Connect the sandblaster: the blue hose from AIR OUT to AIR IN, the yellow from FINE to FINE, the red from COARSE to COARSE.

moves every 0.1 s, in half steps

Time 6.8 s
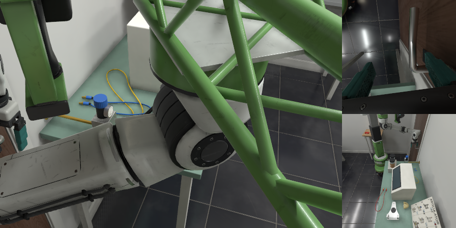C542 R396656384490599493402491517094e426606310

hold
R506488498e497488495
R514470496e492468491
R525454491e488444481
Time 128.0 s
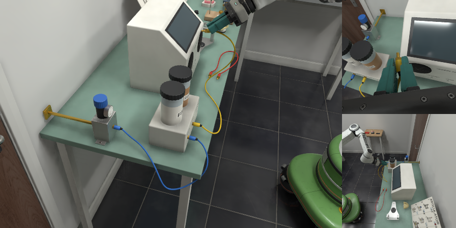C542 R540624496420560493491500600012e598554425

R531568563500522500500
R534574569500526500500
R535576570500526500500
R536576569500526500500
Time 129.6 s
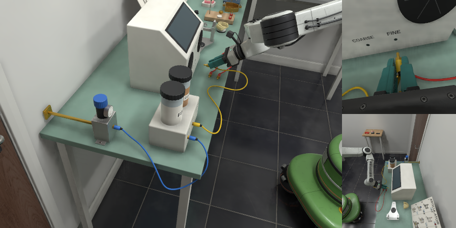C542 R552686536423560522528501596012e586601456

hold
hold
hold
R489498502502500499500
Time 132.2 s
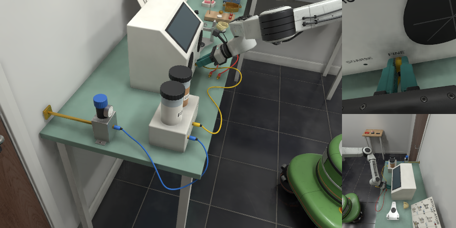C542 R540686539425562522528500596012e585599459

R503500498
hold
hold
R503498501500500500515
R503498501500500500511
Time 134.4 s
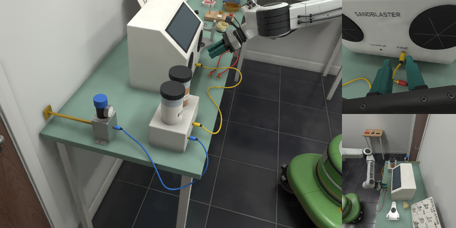C542 R552672538421561494492500600027e584600468

R519494504500460500500
R519494504500460500500
R522496505498462501500
R523498507498462501500e510516557
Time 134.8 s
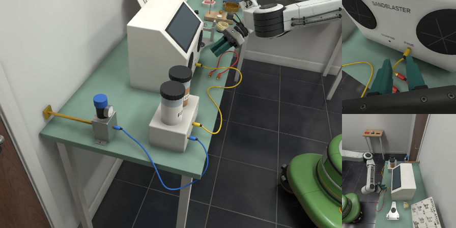C542 R556671539426561471464500593027e586606479

R523502507500462500500e508500566
R523504509500462500500e507486571
R524508511500460500500e510484572
R525512513498460501500e515488573
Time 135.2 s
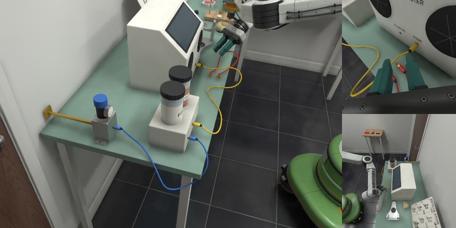C542 R561672541437561451439500579027e587604493

R523514514498462501500e519490571
R524514516500462500500e521492567
R526516515500462500500e523496563
R526518515500462500500e527502561
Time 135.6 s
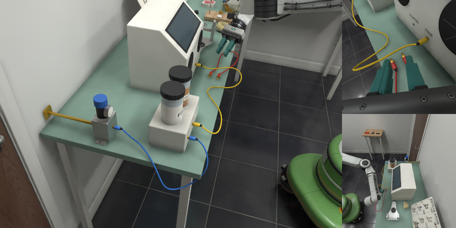C542 R566676544453560435419500559027e592603508

R524516516500462500500e530506555
R520512513500470500500e526504545
R516510511500478500500e520500532
R509504506500488500500e511498517
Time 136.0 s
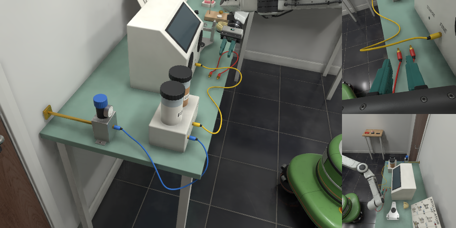C542 R571679547469560426408500539027e597604518

Re503498505
hold
hold
R494518483502500499500e494498490
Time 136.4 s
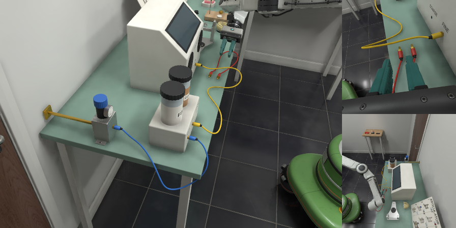C542 R571679547470560426407500537027e597603519

R485536465503498498500e489502479
R479546452
R478548450504498500500
R482546452
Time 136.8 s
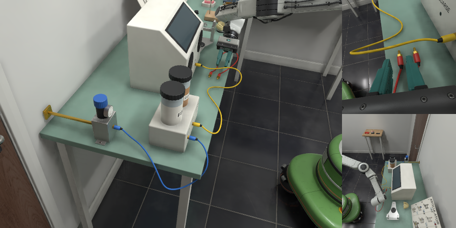C542 R566689537472562427407500536027e595606513

R484540460502498499500
R491536475
R493528485
R498516494
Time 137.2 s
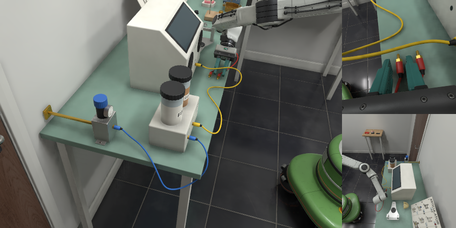C542 R565696532473562427406500535027e595610510

hold
R498500501
hold
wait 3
R502498499
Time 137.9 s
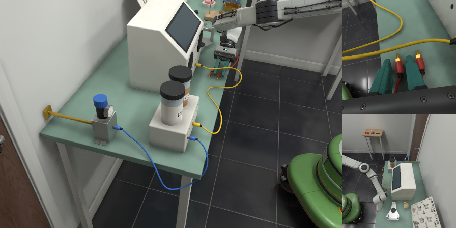C542 R564697532473562427406500535027e595611510

hold
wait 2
R500500500500500500472
hold
hold
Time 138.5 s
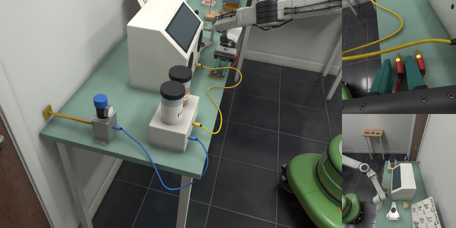C542 R565696532473562427406500535023e595611510

hold
hold
hold
hold
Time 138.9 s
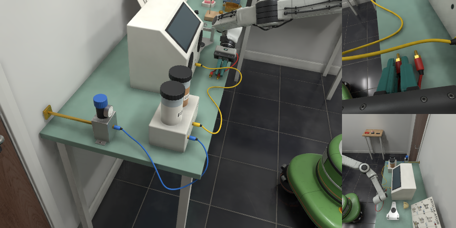C542 R565696532473562427406500535012e595611510

hold
R505492508
R512480526
R517462541
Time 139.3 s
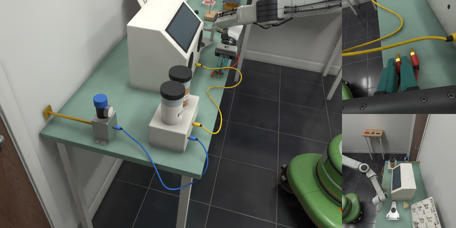C542 R566694536473562427406500535012e596610511

R517442546e502464525
R515436538e496458519
R509440522
R504460510500500500500
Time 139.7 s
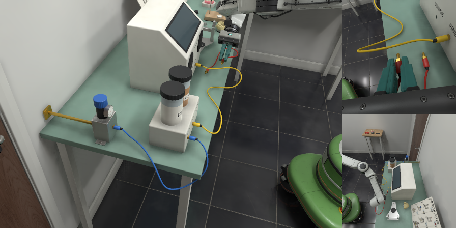C542 R569681542472563427406500535012e595603515

R502480503
hold
hold
hold
hold
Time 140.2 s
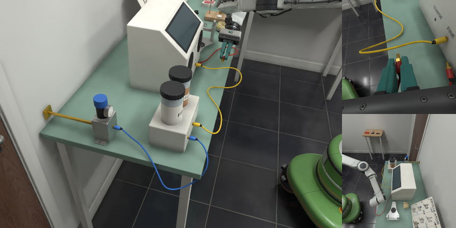C542 R569680543473563427406500535012e594601515

R500478496500508500500e489472493
R499454491500518500500e477444482
R497436481500526500500e468430464
R494434468500532500500e465428449
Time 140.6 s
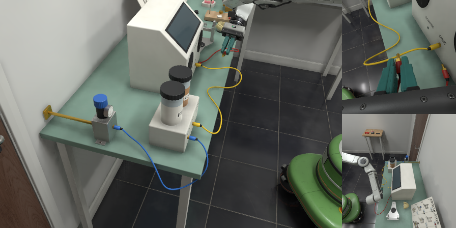C542 R568670540462563432413500549012e590592511

R491444456498534501500
R489462445498536501500
R487480438498536501500
R482490431498536501500
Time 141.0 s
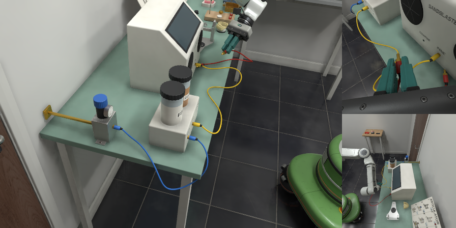C542 R566663527444562445429499571012e584580496

R482496426498536501500
R481500425500536500500
R484502425500536500500
R484500425500536500500
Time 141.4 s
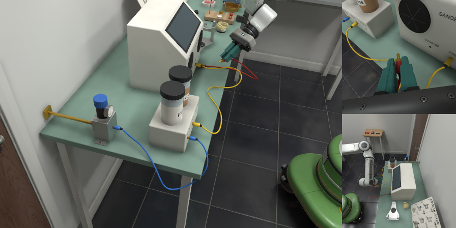C542 R562663511431561461451499587012e581572480

R484500425498538501500
R484500425498538501500e506470404
R485502427500536500500e513486381
R485502424500536500500e523496365
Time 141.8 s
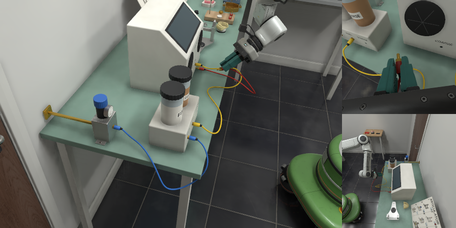C542 R559664495423561481476500597012e583566459

R486506421500538500500e538500351
R487510419500538500500e557508339
R486518414500536500500e575514337
R484524411501536502500e594522342
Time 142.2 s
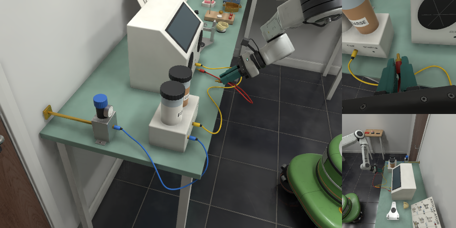C542 R556667478421561502503500600012e594567426

R483534409501532502500e604532357
R485542408501528502500e598532386
R485548412500524500500e568512431
R484548422500522500500e527498476
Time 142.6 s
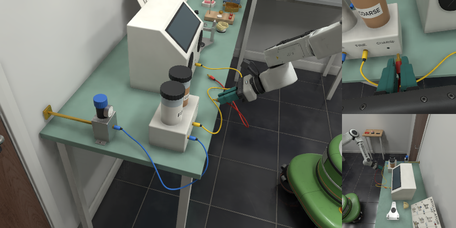C542 R553676459422560518523500597012e613572403

R478546446500516500500e506504494
R471542469500508500500e504526495
R466538491e502544496
R465530505e502544496
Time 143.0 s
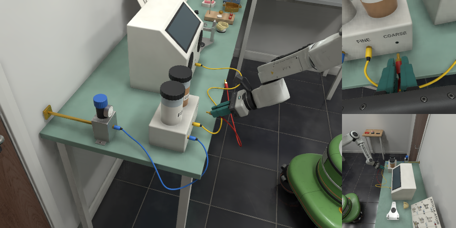C542 R546685454423560523528500596012e615577401

R478516507
hold
hold
hold
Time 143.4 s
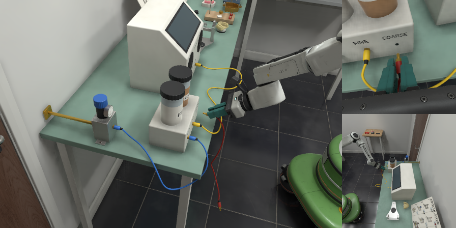C542 R544686454423560522528500596012e614580402

R500500500500502500500
hold
hold
hold
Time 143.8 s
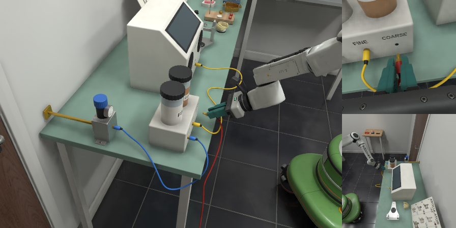C542 R544686454423560523529500596012e615580401

hold
hold
hold
hold
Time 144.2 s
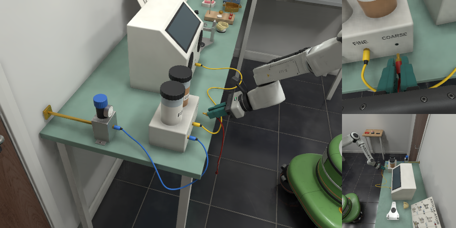C542 R544686454423560523529500596012e615580401

hold
hold
R489498505499500498500e497500502
R476498508498502497500e491500508
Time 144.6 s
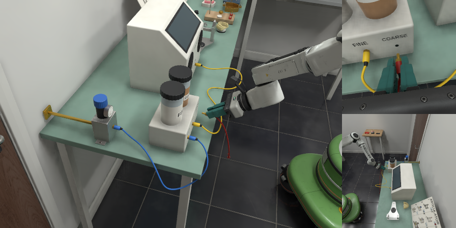C542 R543686455424561523529500596012e614580402

R475498509e488498510
R481498507e489500509
R487498506
R489498505
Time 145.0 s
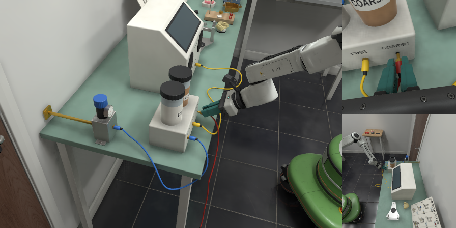C542 R539686456425561523530500596012e612581404

R492498503
R492500503
hold
hold
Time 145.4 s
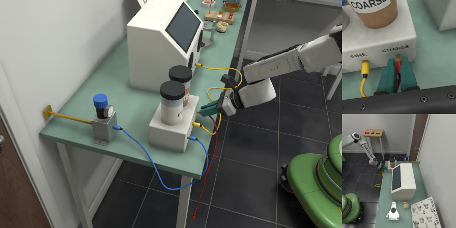C542 R538686456425562523529500596012e611580404

hold
hold
hold
hold
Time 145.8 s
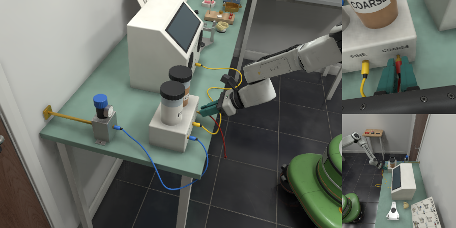C542 R538686456425562523529500596012e611580405

hold
R492498505
R485498507
R481498507
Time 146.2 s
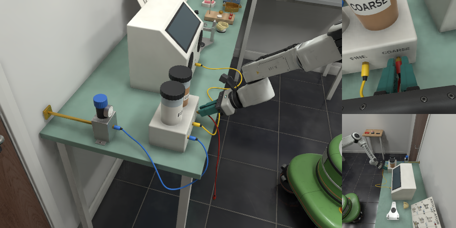C542 R537686457425562523529500596012e610580405

R481498507
R483498506
R489498505
R495498503
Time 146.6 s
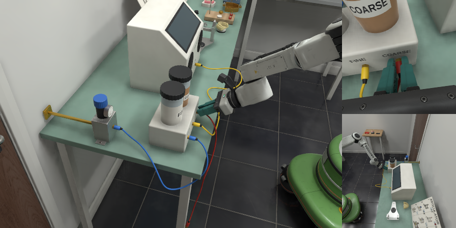C542 R535686457425562523529500596012e609580406

R501498502
R504498500
R507498500
hold
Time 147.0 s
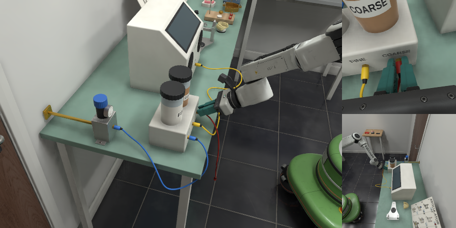C542 R535686457424561523529501596012e610581406

hold
hold
hold
R507498500502500499514
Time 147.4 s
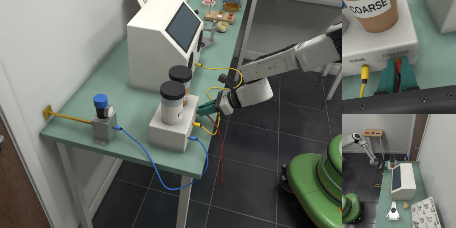C542 R535686457424561523529500596012e610581406

R507498500502500499511
hold
hold
hold
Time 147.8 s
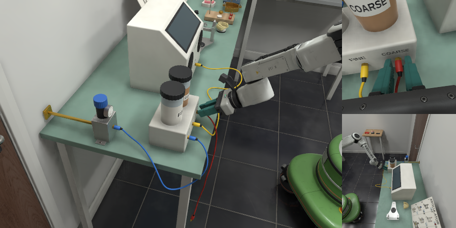C542 R536686457425561523529500596023e610581405

hold
hold
hold
hold
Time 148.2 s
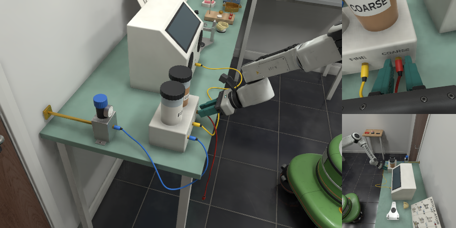C542 R536686457425561523529500596023e610581405

hold
hold
hold
hold
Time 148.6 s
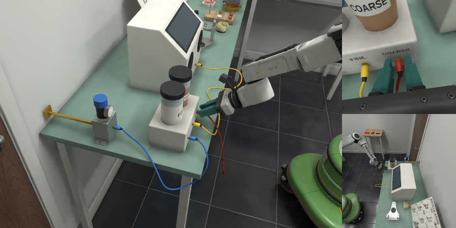C542 R536686457425561523529500596023e610581405

hold
hold
hold
hold
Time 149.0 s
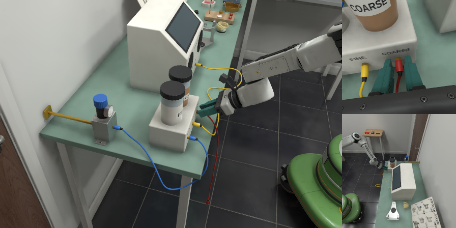C542 R536686457425561523529500596023e610581405

hold
hold
hold
hold
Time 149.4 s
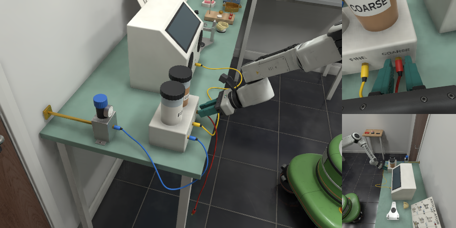C542 R536686457425561523529500596023e610581405

hold
hold
hold
hold
